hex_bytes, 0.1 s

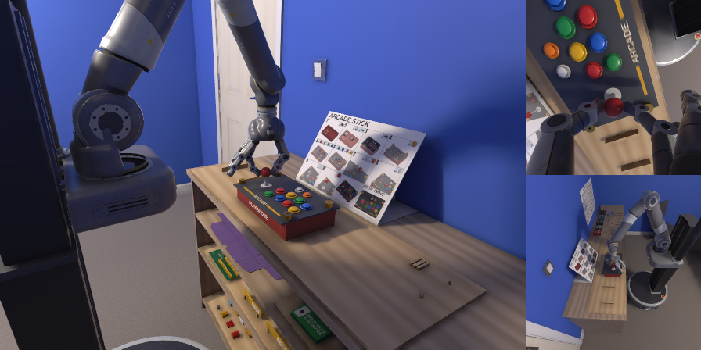R 13 352 949, -1 100 0, -100 -1 -7, 28, tips 0 -27 176, 30 114 166, 0 25 178, -30 114 166. Base. Camera 477, 0 36 93, 100 -1 0

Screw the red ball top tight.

8008028067F87FEA99E8B8008008008007E18118008008008007E2810800800800
